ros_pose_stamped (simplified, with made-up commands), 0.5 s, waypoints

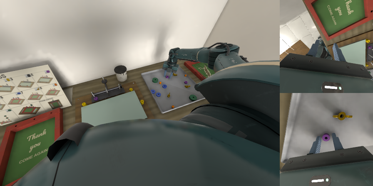R 478 -543 819, 0 0 -100, -83 -56 0, 37. L 317 351 1044, -1 1 -100, 71 -71 -1, 45. Base. Head -31 53. Camera 93 -38 1365, 52 -31 -80, -51 -86 0
right_pose: {position: {x: 0.4785, y: -0.5430, z: 0.8190}, orientation: {x: 0.882, y: -0.472, z: 0.002, w: 0.002}}
right_gripper: {position: 0.0370}
left_pose: {position: {x: 0.3171, y: 0.3510, z: 1.0437}, orientation: {x: -0.924, y: -0.382, z: 0.005, w: 0.005}}
left_gripper: {position: 0.0453}
base: {forward: 0.0000, left: 0.0000, turn_left: 0.000}
head: {pan: -0.540, tilt: 0.925}

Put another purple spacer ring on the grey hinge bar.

right_pose: {position: {x: 0.4784, y: -0.5427, z: 0.8191}, orientation: {x: 0.882, y: -0.471, z: 0.002, w: 0.002}}
right_gripper: {position: 0.0000}
base: {forward: 0.0000, left: 0.0001, turn_left: 0.000}
